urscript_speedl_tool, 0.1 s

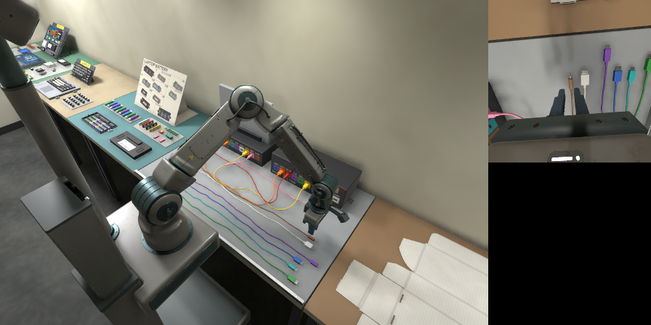R 246 834 589, 0 100 -1, -65 -1 -76, 17. Base. Camera 890, 0 66 75, 100 1 0

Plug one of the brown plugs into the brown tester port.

speedl(in_tool([-0.002, 0.002, 0.025, 0.00, 0.00, 0.00]), a=5)
rq_move(216)
set_base([0.000, 0.000, 0.00])
